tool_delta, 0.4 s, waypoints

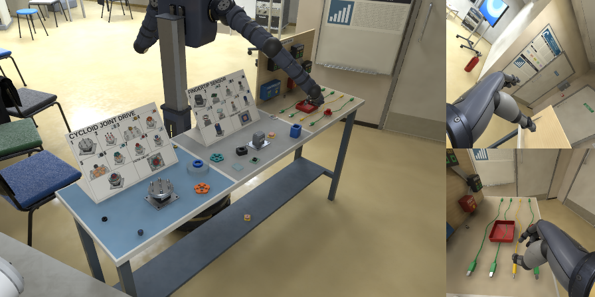R 487 851 1737, -27 81 52, 87 -3 49, 17, tips 15 25 124, 15 69 125, 7 44 74, -9 40 66, -21 39 60. L -79 498 2356, 97 7 -23, -24 6 -97, 96, tips 15 12 123, 21 -106 124, 4 -106 125, -13 -107 122, -28 -104 102. Base. Camera 963, 1 56 83, 100 -1 0

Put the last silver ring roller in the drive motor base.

R608550601514501483501t500500500i500500500m500500500l500500500 L500500500 B500500500
